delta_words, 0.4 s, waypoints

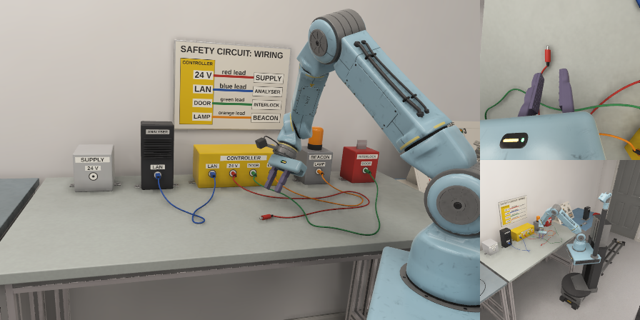R 103 328 997, -39 83 -40, -71 0 70, 26. Base. Camera 1230, 1 25 97, 100 -6 0

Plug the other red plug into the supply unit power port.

R right 15 down 17 near 22 tipnear 7 cw 10 tipleft 8 B500500500
